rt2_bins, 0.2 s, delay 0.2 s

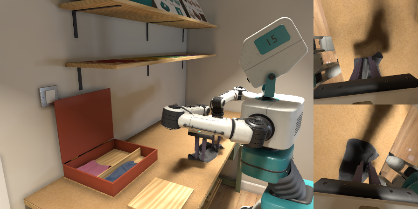R 336 -77 35, 0 0 -100, -93 -36 0, 18. L 347 91 24, 0 1 -100, 99 16 0, 22. Base. Camera -179 1092 596, 62 -75 -25, -77 -63 -1

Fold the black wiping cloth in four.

0 128 128 131 128 128 128 219 128 128 129 128 128 128 211 128 128 128
